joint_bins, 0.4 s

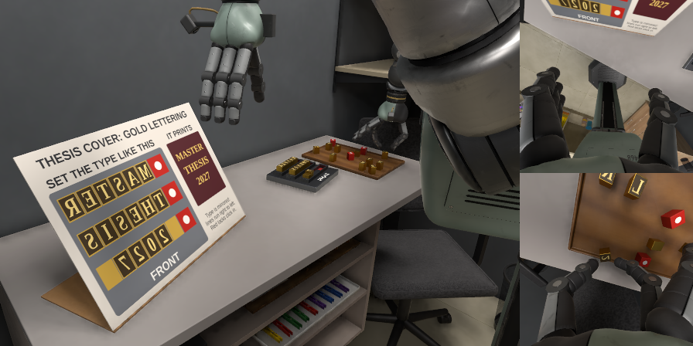R joints 30 121 -70 102 -46 19 81, 221 -689 905, 6 0 -100, 100 7 6, 23, tips 0 -21 145, 23 102 129, 0 19 146, -23 103 129. L joints 145 20 -108 113 -71 48 -87, 408 51 1179, 0 0 -100, 0 -100 0, 126, tips 0 76 145, 23 -74 147, 0 -74 147, -23 -74 147. Torso joints 719. Base. Camera 147 613 1316, 35 -85 -39, -92 -38 1

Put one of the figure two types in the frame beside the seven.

126 122 123 125 134 125 119 47 128 128 128 128 128 128 128 128 128 128 128 128 128 128 128 128 128 128 128 255 128 128 128 128 128 128 128 128 128 128 128 128 128 128 128 128
